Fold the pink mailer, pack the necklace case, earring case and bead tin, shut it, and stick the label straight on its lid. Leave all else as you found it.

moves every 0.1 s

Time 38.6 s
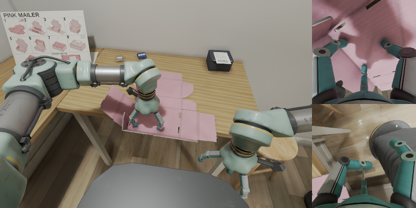C548 R563627297514599493418508444107t500515621i562536647m415549635e622551295 L494627348500600500516500599089t500552647i546474646m454474646e426562334 E508548

Rt500512489 Lm499500500
Rt500510490m495503497
R499498503500501501500m495503497 Lt500503500
R495495518501504502500m495503497
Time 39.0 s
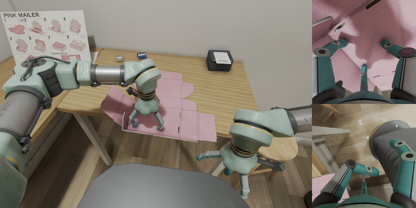C548 R563627297514599493418508444121t500528609i562536646m409553632e622551295 L494627348500600500516500599089t500552647i546474646m454474646e426562334 E508548

R492491535502507503500m495503496e496493505 Lm500500501
R494486546502502502500t500500498m495503496e492485508 L499503499
R499481547501493501500t500499494
R500477546499485497500t500499497m498501498 Li501499501
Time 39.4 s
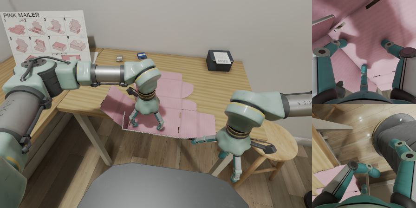C548 R562624310511599494416506446126t500529606i562536646m403556627e620547297 L494628348500600500516500599090t500553647i546474646m454474647e426562334 E508548

R496476545498482495500t500499497m500499500
R487475543498481492500t500500498m501498501 Lt500501500
R478477539498482491500t500500499m501498501
R467482531499482492500m499499499 Li501500500
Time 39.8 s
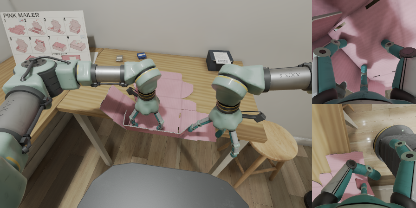C548 R559616326520598495431510428122t500528602i562536646m407553631e609537305 L494627348500600500516500599090t500553646i546473647m455474647e426562334 E508548

R461489522499483495500m496501496
R461498510500485497500m494503494
R466505501500488499500m495504496 Lt500500501i501500500
R473510494500491500500m497504496 Lt500499500i501500500
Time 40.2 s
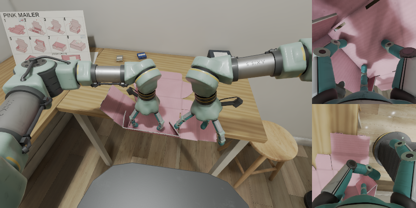C548 R547614331526596498446513417124t500528603i562536646m404554629e595534313 L494627347500600500516500599090t500553647i546473647m454474647e426562333 E508548

R479511492500493501500m497505495 Li500500501
R487508493m497505495 Li500501500
R496502496m497505496 Li500501500
R513492500500505500500m497503496
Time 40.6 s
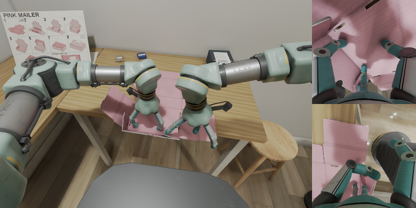C548 R541617329526597500451513414127t500528603i562536646m402558626e591537315 L494627348500600500516500599090t500553646i546473647m454474647e426562333 E508548

R529483502500510500500m499500499
R542482499500515500500m499497501 Lm500499499
R548485494500515501500m497498498 Li500501500
R551490495500512502500m498500498
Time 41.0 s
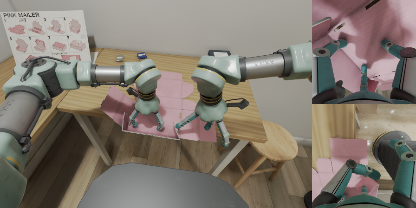C548 R553612329525597496439512422127t500528603i562536646m401557625e601534309 L494628348500600500516500599090t500553646i546473646m454474646e426562333 E508548

R551492501501507504500 Lt500499500
R540495504 Lm501500501
R526496503501501502500
R511497501 Lt500498501
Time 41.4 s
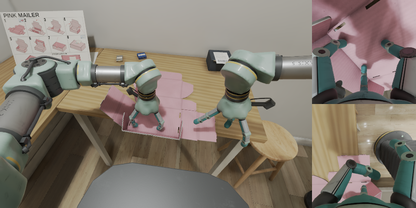C548 R567611330521598495434510426127t500528603i562536646m401557626e614533300 L494628348500600500516500599090t500553646i546473646m454474646e425562333 E508548

Li499501501
R500499500500500500500
Li499502501
hold
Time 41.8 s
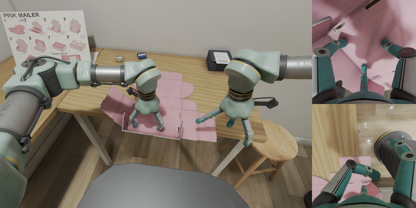C548 R569610330520598495434510426127t500528603i562536646m401557626e615533299 L494627348500600500516500599090t500553647i546473647m454474647e426562333 E508548

R501498502 L499503498501500500500t500498500
R510495517500500501500 L498504497507500499500
R520493535501500502500 L498504496513500497500i498502500
R527495549501500503500 L498504495516500497500
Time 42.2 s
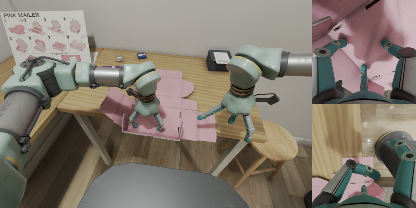C548 R571609335519598496434510426127t500528603i562536646m401557626e616533299 L494628347501600507516493599090t500553647i546473647m454473647e424562333 E508548

R526501553501500504500 L498504495515500497500t500498499
R521509555501500504500 L498504496514500498500
R516517553501500503500 L498503497512500498500
R511522543501499503500 L498503497511500498500
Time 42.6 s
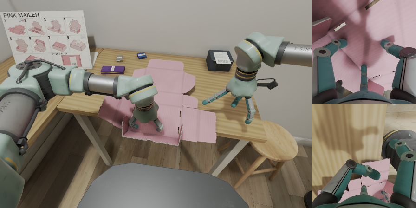C548 R579612354514599496433507426127t500528603i562536646m401557626e612536302 L494628347504597524515475596089t500552646i545474647m454473647e422563332 E508548

R506526531 L499503497510500498500
R502530520502500503500 L499502498508500499500
R497533515 Lt500500501m502501501
R488527511502500502500
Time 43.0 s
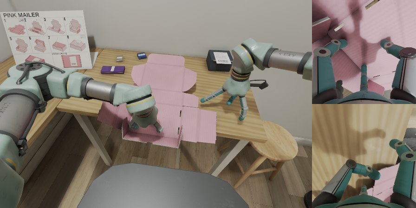C548 R581622363511599497433505426127t500528603i562536646m401557626e608544306 L494628346506594534515466593089t500552646i545474647m454474647e421563332 E508548

R480516509 L499501500499500500500
R481500503 L499501501494500501500
R487488498 L499501502489499502500m501500500
R490479496500500499500 L499501503485499503500i500499500
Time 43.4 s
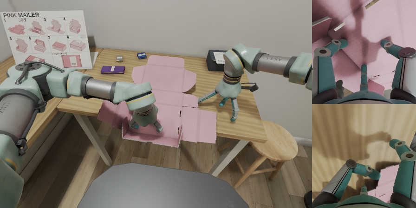C548 R575625365511599498433505426126t500528603i562536646m402557626e605546309 L494628346506596528515471594088t500552647i545475647m455474647e421563332 E508548

R487478498499500497500 L499501504483499504500
R480479502499500495500m498502497 L499501504483500504500i500499500
R475482506498500493500 L499502503483500503500t500501500m501500500
R469484508498500492500 L499502502485500503500i501499500
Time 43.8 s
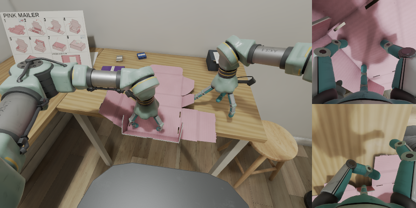C548 R570618366515599497434508426126t500528603i562536646m402556627e599541312 L494628347502600510516490598088t500551647i545474647m455474647e423562333 E508548

R465488509498500492500 L499503501487500503500
R460494508499500493500 L499503500491500502500
R459501507499500495500
R464508506 Li501498500
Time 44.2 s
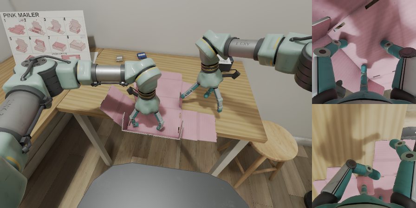C548 R557616369524597495434512426126t500528603i562536646m403557627e584539318 L494627348500600498516502599088t500552646i545474647m455474647e426561333 E508548

R472514504 Lt500502500m499500500
R480518502 Li501498500
R485518501m497501497 Li502498500
R491512501 L499503499
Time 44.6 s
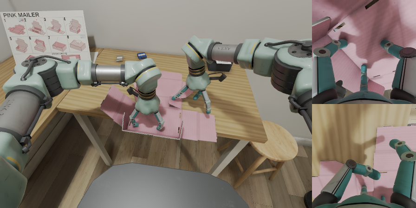C548 R550621370525597494434512425126t500528603i562536646m402557627e576544320 L494628347500600498516502599088t500552646i545474646m455474647e426561333 E508548

R497503500m497500498
R510487498m499499499
R523475495m501499501 Li501499501
R536472492m504498503
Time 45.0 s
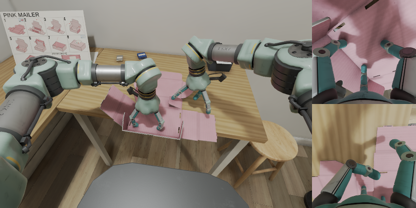C548 R551619370525597494435512425127t500528603i562536646m401556626e578542319 L495628348500600498516502599089t500552646i545473646m455474647e426561333 E508548

R542476489500501499500m505498504 Lt500503501
R543481481500503499500m501500501
R539482473500506499500m498502498
R532484469500508500500m497502498
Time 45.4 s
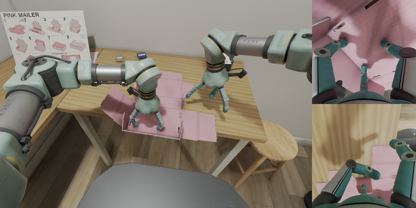C548 R565612365525597494432513427125t500528603i562536646m404555628e592536314 L494627348500600498516502599089t500552647i545473647m455474647e426561334 E508548

R524486471500508500500
R514491481 Li502500500
R506495490499503500500
Rm500500499 Lt500503500
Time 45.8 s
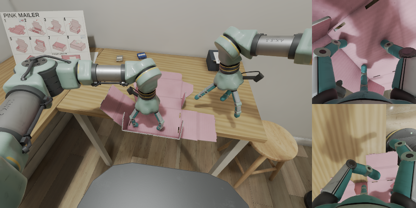C548 R572609357525597493428513432126t500528603i562536646m402556627e601533310 L494627348500600499516501599089t500552647i546474647m455474647e426561334 E508548

hold
Rm500500499 Lt500504500
R499498500502497501500
R496491503512485506500 Li501499500
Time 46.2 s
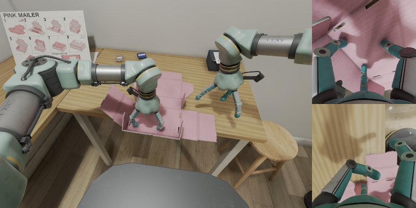C548 R572609357524597492427513433124t500528603i562536646m404555628e601533309 L494627348500600498516502599089t500552646i546474647m455474647e426561334 E508548

R493483506524471513500
R491476507533460518500
R491474507536456520500 Lt500504501i501500500
R490476508537455520500
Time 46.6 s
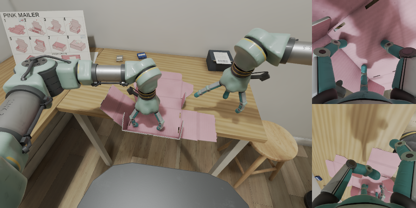C548 R568602361502595530455528415124t500528603i562536646m405555629e619534297 L494627348500600498516502599089t500552646i546474647m455474647e426561334 E508548

R490479510536456520500e551536447
R489485510533459518500e539538454 L498503499502499500500
R490490510530462517500e527536465 L498503498504499499500i499500500
R490496509527467515500e517536474 L498503497507500499500t500504500
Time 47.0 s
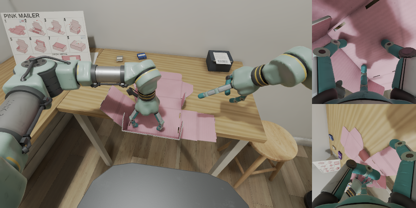C548 R563597365461574555490556417124t500528603i562536646m405555629e633546280 L494628348500600501516499599091t500554647i546474646m455474646e425562334 E508548

R491498509524472513500e509534484 L498503497508500499500t500498500i495503500m505503500
R492500508521476511500e502536493 L498503497509500498500t500493499i490505499m510506499
R492502508519478510500e497545497 L498503497509500498500t500490499i488507499m513507499
R491503508518479510500e491556500 L498503497509500498500t500491499i492504500m508505500
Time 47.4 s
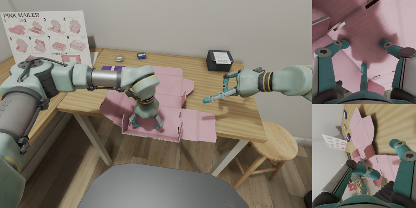C548 R560596367436554555503573432124t500528603i563536646m405555629e636558276 L494628347502599510516490598081t500551647i541476646m459476646e423562333 E508548

R490504508519477511500e483564505 L498502497509500498500t500497500i498501501m501501501
R489505508520476511500e474566511 L499502498509500498500t500501500i502499501m497498501
R489505508521475511500e465562518 L499502498508500498500t500503501i503498501m495497501
R488505509522475512500e458553525 L499502498508500499500t500504500i505497500m494497500
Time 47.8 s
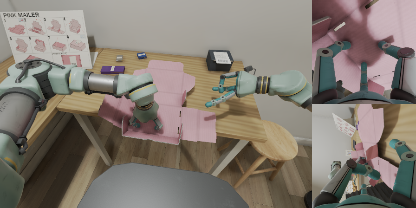C548 R556597371415532542510588454124t500528603i563536646m405555629e628579279 L494628347504597522516478596073t500546646i538478646m463478646e422562332 E508548

R489507509522476512500e452542533 L498502498508500499500t500504500m494497500
R488509510521476513500e448526541 L497503497509499498500i505498500
R487513510519480513500 L497502498508499498500i504498501m495497501
R486519512514487514500 L498502498t500502501
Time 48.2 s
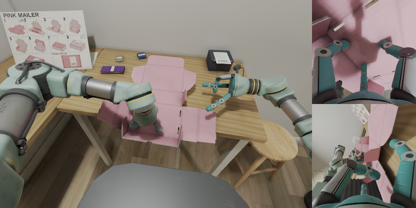C548 R552600374403509521505598479124t500528603i563536646m405555629e612591290 L494628346506595532515468594080t500550646i541476646m459476646e421563332 E508548

R481521512509494512500 L498501499502500500500
R470516511505498508500 Lt500502500
R458507509502499504500
R451500508501499502500
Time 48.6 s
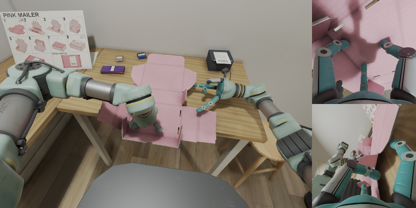C548 R546605377401496516494599487124t500528603i563536646m405555629e598594299 L494628346506594533515466593082t500550647i542476646m458476646e421563332 E508548

R457498505500498501500 L499501500497500501500
R474497502501497501500 L499501501491500502500
R490497499502496500500 L499501503485500503500m498498500
R500497496502495499500 L500501503481499504500i502499500
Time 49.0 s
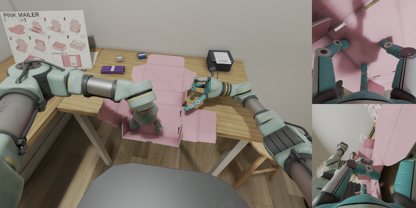C548 R533605379401495513493599487124t500528603i563537646m405555629e592594302 L494628346505596528515471595083t500551646i542476647m458476647e422562332 E508548

R500496493503495498500i501499501 L500501504479499504500
R500494490504495498500i500498501 L500502503478500504500
R498489483505496497500i498496502 L500502503481500503500
R495480474507496495500i494493503 L499502500487500502500
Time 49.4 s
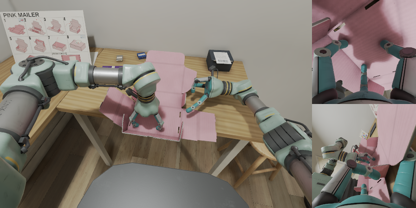C548 R533604376400497507496600491127t500528603i566539646m405555629e593593303 L494627348501600504516496599085t500551646i544475647m456475646e425561333 E508548

R493473464507496494500i491491503 L499503499
R491470456508496494500i490492502 Li501500500
R489473450507496494500i491495501
R487478446506497495500i493498500
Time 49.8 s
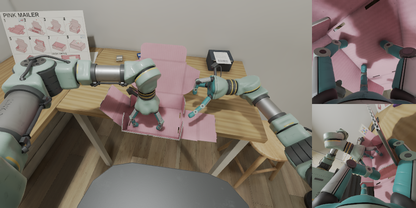C548 R531597365400503503503600498123t500528603i562534647m405555629e606595292 L494627348500600499516501599086t500551646i544475646m456474647e425561333 E508548

R488483448504497496500i496501500
R492489464i499503499
R497495487i502504499
R503505521499500501500i504504499
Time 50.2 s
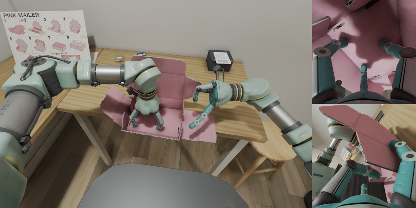C548 R528592350400507501507600503124t500528603i562537646m405555629e613597285 L494627348500600499516501599086t500550646i545475646m456474646e426561334 E508548

R507513547497501501500i504502500
R510524559497502500500i503500501 L498501499
R511531557498503498500i500497502 L500498499500500500500
R516537545499504497500i496494503 L505493500501501500500
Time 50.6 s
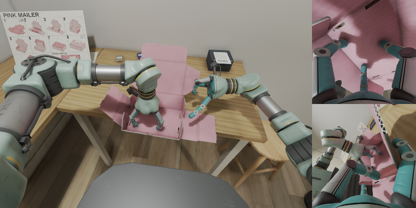C548 R531598365400506502506600500128t500528603i567539646m405555629e603593296 L494627348500600498516502599086t500550646i545475646m456474646e426561334 E508548

R523537532500505496500i493493502 L511490501502502500500
R535529516i495496501 L511493501
R542517502500503497500i499501499 L506501500t500501500i501499500m499500500
R542503488500501497500t500500501i502503499 L502507499
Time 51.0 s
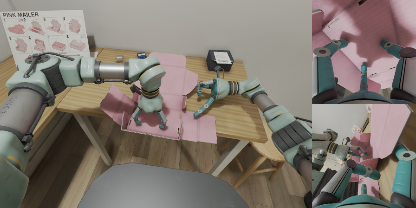C548 R542610376401510507510599499122t500528603i561533648m405555629e597589302 L497626348500600500518500598087t500552646i545474646m456474646e429560334 E508548

R533493477501501497500t500500499i502503499 L500509499
R515485467502500497500t500500499
R498481460503500498500
R490483464 Lm498500500
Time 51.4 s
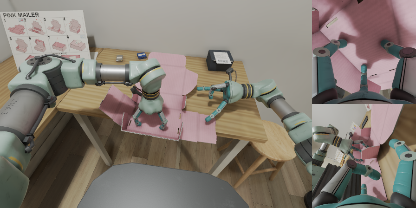C548 R549607367401514508514599501124t500528602i563536647m405555629e610591292 L497627348500600500518500598088t500552646i546474646m456474646e429561334 E508548

R491488474
R494493487501500500500 Li499500501m498499501
R497497494 Lt500500501
Lm497499501
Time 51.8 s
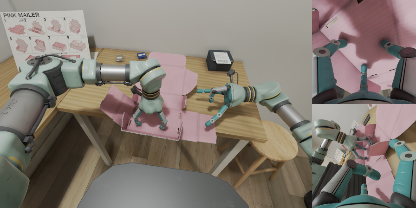C548 R547604361401514508514599503124t500528602i563536647m405555629e615593286 L498627349500600500518500598088t500552646i546474647m456474646e429561334 E508548

hold
Lt500501500
R498499499
R488499500 Lm496499501
